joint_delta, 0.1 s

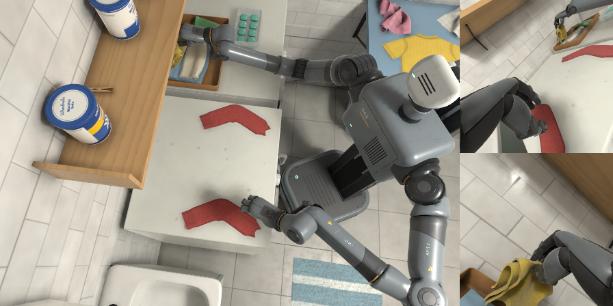R joints 10 36 27 87 18 -30 10, 607 -681 1010, 62 -33 -71, 63 -33 70, 2, tips 13 41 121, 25 59 124, 6 62 125, -13 55 122. L joints 60 75 -66 128 66 -35 23, 544 68 990, 14 -17 -98, -59 78 -22, 34, tips 17 -22 123, 26 -73 125, 6 -72 124, -15 -72 121. Torso joints 637. Base. Camera 692 213 2095, -11 -31 -94, -94 34 0

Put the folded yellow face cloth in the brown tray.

R496490499493496515497498t507523490i499483493m500488495r500499499 L500500500500500500500499t500500500i500500500m500500500r500500500 B500500500
